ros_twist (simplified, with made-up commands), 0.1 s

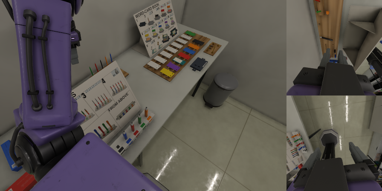R 380 -188 416, 0 0 -100, 0 -100 0, 94. L 315 569 285, -22 1 -97, -19 -98 4, 28. Base. Head 36 54. Camera 110 43 673, 47 35 -81, 59 -81 0

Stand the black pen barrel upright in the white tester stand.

right_twist: {linear: {x: 0.000, y: 0.000, z: 0.000}, angular: {x: 0.00, y: 0.00, z: 0.00}}
right_gripper: {position: 0.094}
left_twist: {linear: {x: -0.065, y: 0.097, z: -0.150}, angular: {x: 0.29, y: -0.19, z: 1.22}}
left_gripper: {position: 0.028}
cmd_vel: {linear: {x: 0.000, y: 0.000}, angular: {z: 0.00}}
head: {pan: 0.00, tilt: 0.00}
